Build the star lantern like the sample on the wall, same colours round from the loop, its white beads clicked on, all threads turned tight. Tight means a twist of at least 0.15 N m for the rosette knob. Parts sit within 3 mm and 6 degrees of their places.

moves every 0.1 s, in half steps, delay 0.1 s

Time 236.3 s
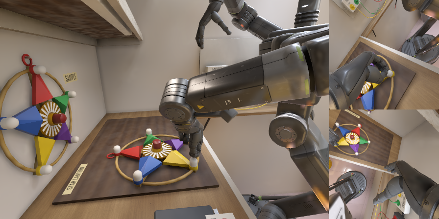C518 R554486435540591493411540523096t515488623i521606624m504606625r487607622l472604602e607457490 L520572354499600500462500408000t515454620i522447624m505449622r490460563l479460557e570498297

L497500503500500497500t500510503i501496501m501494503r500500503l500500503
L496502505t499511503i501496501m501494503r500500502l500500502
L499506504t499509503i501496501r500500502
L500506503r500500502l500501501
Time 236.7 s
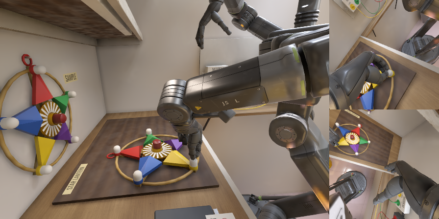C518 R554486435540591493411540523096t515488623i521606624m504606625r487607622l472604602e607457490 L519572354501600500462500408003t515462623i524444625m506444625r490460564l479460558e569499298

L500508503t500501501
L500512503t500499500i500501500
L500514500m501498501
L500516500t501496499i499502499m500499501
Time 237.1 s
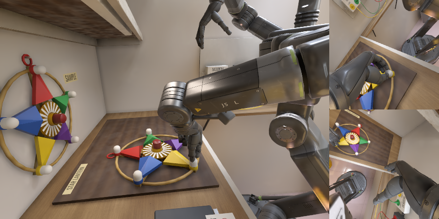C518 R555486435540592493411540523096t515488623i521606624m504606625r487607622l472604602e607457490 L520573355501600501462501408005t515465624i524443625m506446623r490460566l479461559e568499298

L498520499t501490497i499504498m500501500r500499498l500499498
L501524498t502485495i499506498m500504500r500500497l501500497
L501526498t501488496i499503499m500503500r500500497l501499497
L501530498t501490497m500502501r500500497l501499498
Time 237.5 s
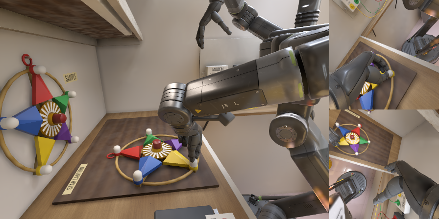C518 R555486435540592493411540523096t515488623i521606624m504606625r487607622l472604602e607457489 L519574355500600501462501408003t515463624i523446624m506445622r490460564l479461557e568499298

L497500500498500499500t501493498i499500500m500500502l500499498
L498498499r500499498l500500499
Li500501500m500501501r500499500
Li501501500l500500501
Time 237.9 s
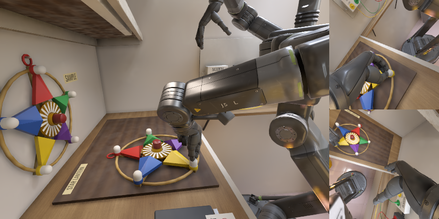C518 R554486435540591493411540523096t515488623i521606624m504606625r487607622l472604602e607457489 L519573354501600500462501408001t515461623i522445624m506445624r490459561l479460555e568499298

hold
hold
L502494501t500497499i500499500m500500501
L500482503t500504500i500494500m500494501r500501501l500500501
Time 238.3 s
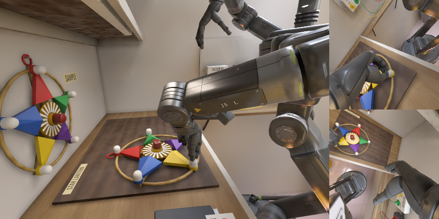C518 R554486435540591493411540523096t515488623i521606624m504606625r487607622l472604602e607457489 L519573354500600500462501408000t515461623i524446625m506445624r490459562l479460556e568499298

L500466503t500515501i500485501m500486501r500500502l500501503
L499454502t500521502i500482501m500482501r500500502
L494446495500496500500r500500502l501501502
L488444483500492500500r500500502
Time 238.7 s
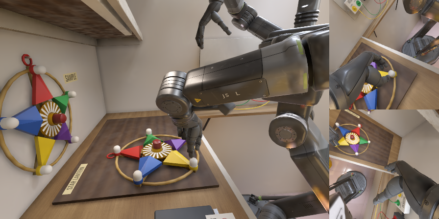C518 R554486435540591493411540523096t515488623i521606624m504606625r487607622l472604602e607457490 L519567354500600500462500408031t515476624i523429625m506429625r490459564l478461559e570498297

L476450463500486500500
L464458443498478499500r500500501
L452470420497470500500
L442478404499464502500
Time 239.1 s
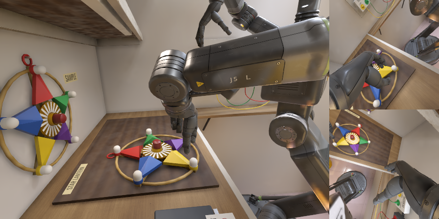C518 R554486435540591493411540523096t515488623i521606624m504606625r487607622l472604602e607457490 L514557345501600500473500404040t515481625i523426626m506426626r490459566l479461559e573496297

L437484397499462502500
L437484400500462500500
L445486412497466500500
L455488425497470500500
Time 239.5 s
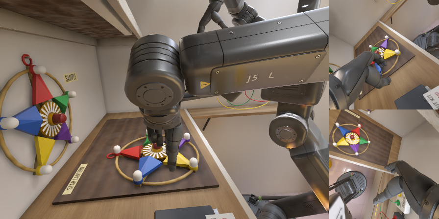C518 R554486435540591493411540523096t515488623i521606624m504606625r487607622l472604602e607457490 L501554324500600501499501400040t515481625i523426626m506426626r490459566l479461559e573496297

L468490448497478500500
L480494468499486502500
L489496486
hold
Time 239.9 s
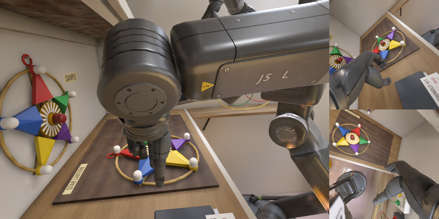C518 R554486435540591493411540523096t515488623i521606624m504606625r487607622l472604602e607457490 L495553314500600500513500401040t515481625i523426626m506426626r490459566l479461559e570496298

hold
hold
hold
hold
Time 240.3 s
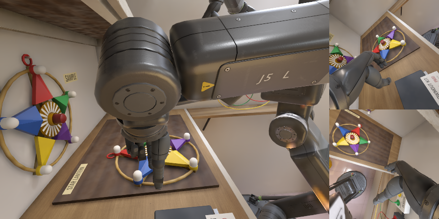C518 R554486435540591493411540523096t515488623i521606624m504606625r487607622l472604602e607457490 L495553314500600500513500401040t515481625i523426626m506426626r490459566l479461559e570496298

hold
hold
hold
hold
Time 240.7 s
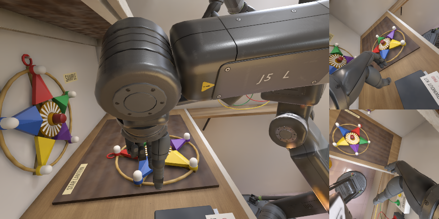C518 R554486435540591493411540523096t515488623i521606624m504606625r487607622l472604602e607457490 L495553313500600499513500401040t515481625i523426626m506426626r490459566l479461559e570496298

done
